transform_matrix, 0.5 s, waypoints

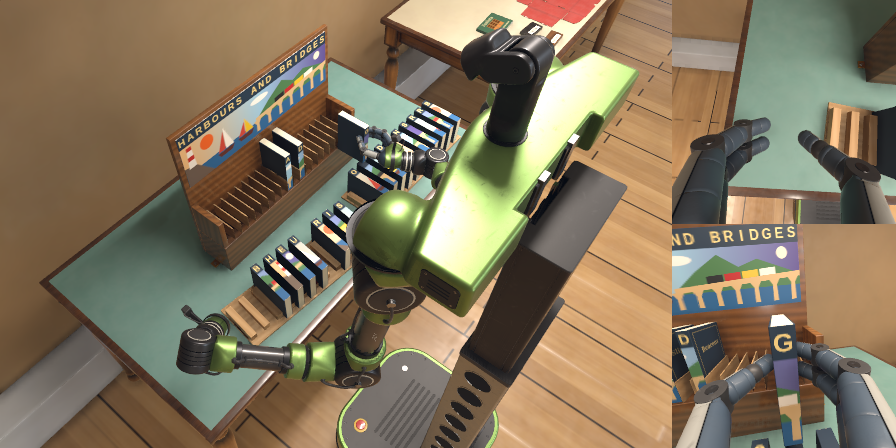R 557 -369 238, 99 -9 4, -9 -100 -1, 18, tips 0 -17 144, 12 18 147, -12 18 146. L 480 395 183, 50 0 -86, -1 -100 0, 30, tips 0 24 145, 12 -23 147, -12 -23 147. Base. Camera -166 666 1480, 37 -46 -80, -78 -63 0
right matrix: -0.040 -0.094 0.995 0.557 -0.006 -0.996 -0.094 -0.369 0.999 -0.010 0.039 0.238; gripper: 0.018; thumb: 0.000 -0.017 0.144; index: 0.012 0.018 0.147; middle: -0.012 0.018 0.146
left matrix: 0.865 -0.007 0.502 0.480 -0.007 -1.000 -0.002 0.395 0.502 -0.001 -0.865 0.183; gripper: 0.030; thumb: 0.000 0.024 0.145; index: 0.012 -0.023 0.147; middle: -0.012 -0.023 0.147
base: 0.000 0.000 0.000

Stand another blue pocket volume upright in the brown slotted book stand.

right matrix: -0.044 -0.095 0.995 0.619 0.001 -0.995 -0.095 -0.368 0.999 -0.004 0.044 0.235; gripper: 0.003; thumb: 0.000 0.002 0.136; index: 0.012 -0.001 0.139; middle: -0.012 0.000 0.139
left matrix: 0.874 -0.015 0.486 0.482 -0.018 -1.000 0.000 0.368 0.486 -0.009 -0.874 0.183; thumb: 0.000 0.024 0.146
